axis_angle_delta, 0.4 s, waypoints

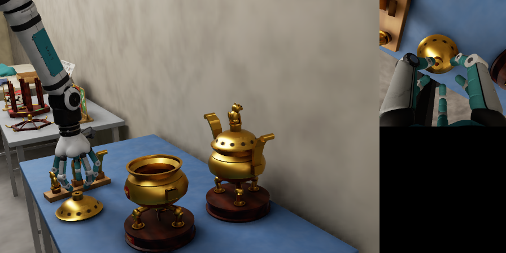R 318 362 105, 2 0 -100, 15 -99 0, 60, tips 0 -38 147, 36 -12 146, 22 30 147, -22 31 146, -36 -12 146. Base. Camera 590 -800 587, 6 96 -28, 100 -8 -6

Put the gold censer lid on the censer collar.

position: -0.7 1.1 -1.0; rotation: 0.44 0.89 0.09 0.5; gripper: 6.0; index: 0.0 0.0 0.0; middle: -0.1 0.1 0.0; ring: 0.0 -0.1 0.0; little: 0.0 0.0 0.0
base: 0.0 0.0 0.0
